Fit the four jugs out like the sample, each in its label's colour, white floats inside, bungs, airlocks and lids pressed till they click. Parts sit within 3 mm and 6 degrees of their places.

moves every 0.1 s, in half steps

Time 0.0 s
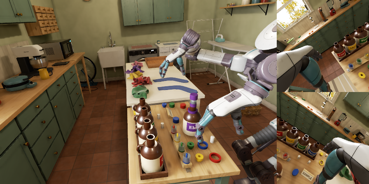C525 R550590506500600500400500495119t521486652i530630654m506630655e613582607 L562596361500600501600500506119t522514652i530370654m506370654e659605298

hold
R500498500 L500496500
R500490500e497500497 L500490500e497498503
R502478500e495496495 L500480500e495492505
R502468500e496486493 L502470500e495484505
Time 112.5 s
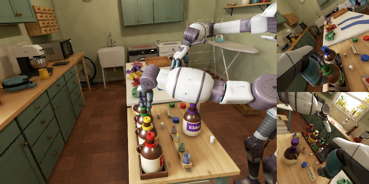C525 R561587506499600499416499445041t522527653i534589655m509588654e646538617 L501617451500600502541502409040t521472654i534412655m509411655e612574386

Lm500501500
Li500500499
Li499501499
hold
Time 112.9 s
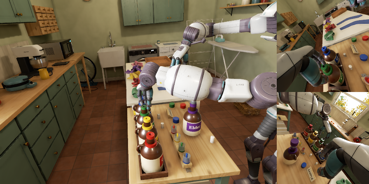C525 R560586506499600499416498445041t522527653i534589655m509588654e646538617 L501615452500600500540500408040t521472654i534411655m509412655e611572387

Li499501500
hold
L498504499
hold
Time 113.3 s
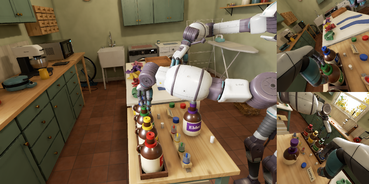C525 R560586506499600499416499445041t522527653i534589655m509588654e646538617 L501615451500600500540500408040t521472654i533412655m509412655e611572387

hold
hold
hold
L500522500
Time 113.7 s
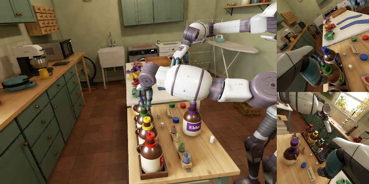C525 R560586506499600499416498445041t522527653i534589655m509588654e646538617 L501615451500600500540500408040t521472654i533412655m509412655e611572387

L500538500
L502544500e504512501
L501546498m500499500
L501548496
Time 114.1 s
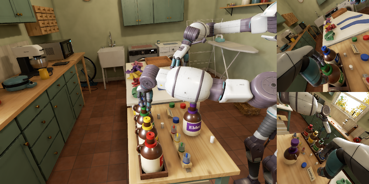C525 R561586506499600499416498445041t522527653i534589655m509588654e646537617 L500617452499600502540503408038t521472654i533414654m509414654e612572387

L501542496i501497501m500497501
L501516496i501496502
L501490496i502495502m501496502
L500486498
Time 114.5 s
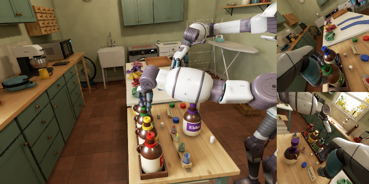C525 R561587506499600499416499445041t522527653i534589655m509588654e646538617 L501617451500600503540503409040t521472654i533412655m509412654e612573386

L500486500i502497501m501498501
Li500501500
Lm500501500
Li499502499m499502499
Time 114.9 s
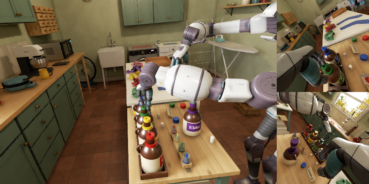C525 R560585506499600499416498445041t522527653i534589655m509588654e646538617 L501615451500600500540500408041t521472654i534411655m510410655e611572386

hold
L500502500t500501500i499500500m500500499
L505486497500496500500t500504500i500496500m500496500
L513470495500494500500
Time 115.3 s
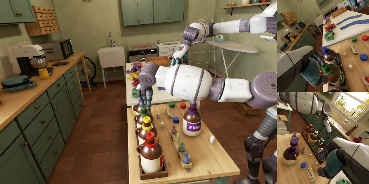C525 R560586506499600499416499445041t522527653i534589655m509588654e646538617 L501614451500600500541500409042t521473654i534411655m509411654e611572385

L532474487500490500500t500504500i500496500
L550496476500488500500
L570532465500482500500m500499500
L581552461502476500500e574566411
